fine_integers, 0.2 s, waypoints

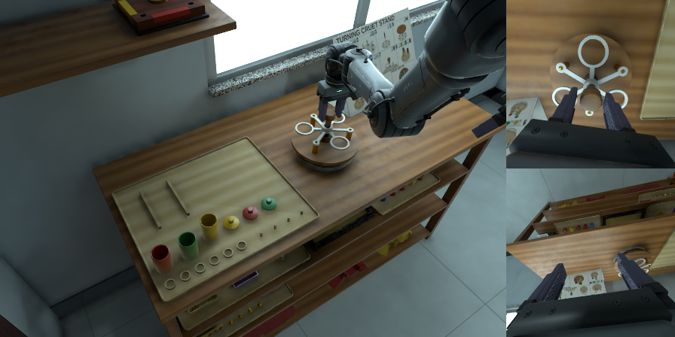R 287 -158 272, 40 14 -91, -34 94 0, 94. L 552 176 158, 0 0 -100, -12 99 0, 48. Base. Camera -324 625 923, 67 -15 -73, -22 -98 0
28702,-15826,27222,-4659,26715,1039,9400,55244,17622,15761,1913,-31356,-16,4827,0,0,0

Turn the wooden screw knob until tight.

28700,-15807,27220,-4657,26715,1044,9400,55263,17674,15759,1894,-31361,-44,3350,2,-10,1
